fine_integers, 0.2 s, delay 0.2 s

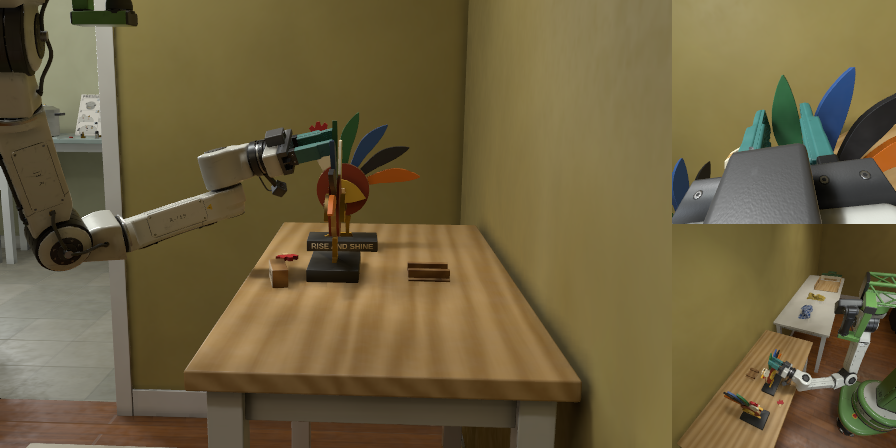R 785 341 1063, 97 -10 24, 1 -92 -40, 36. Base. Camera 886 -1056 1175, -6 98 -19, 100 6 0
78536,34082,106279,-17378,4630,-22602,3606,0,0,0

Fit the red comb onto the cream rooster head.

77541,33398,107781,-17376,4625,-22605,3606,5,-2,3
